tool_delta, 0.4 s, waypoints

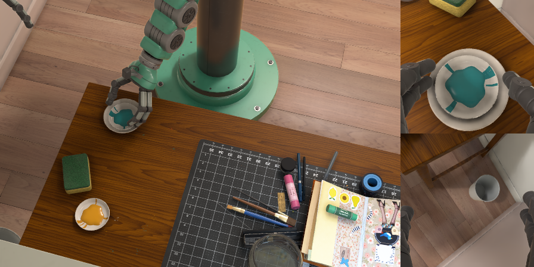R -479 1164 928, 12 87 -49, -69 -28 -66, 126, tips 0 -75 146, 12 74 147, -12 74 147. L -194 1355 818, -48 67 -56, -70 10 71, 83, tips 0 52 146, 12 -45 147, -12 -50 147. Camera 1400, 1 87 48, 100 -1 0

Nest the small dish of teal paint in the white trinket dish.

R500500500 L533496455500500500540t500520500i500477500m500481500
